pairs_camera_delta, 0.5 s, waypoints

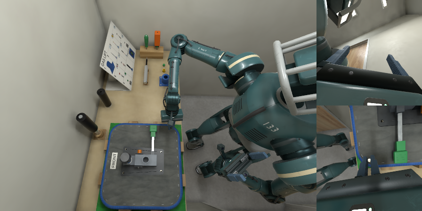R 72 123 863, 2 74 68, -99 8 -6, 10. L 318 204 515, 12 -38 -92, -81 50 -31, 110. Base. Camera 964, 3 -45 -89

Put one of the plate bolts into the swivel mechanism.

R: position x=-43 y=+102 z=-47 rotation rx=-0.3 ry=+3.0 rz=+5.5 grip=-10 | L: position x=+0 y=+0 z=+0 rotation rx=-0.6 ry=+0.4 rz=-0.2 | base forward=+0 left=+0 turn_left=+0.0
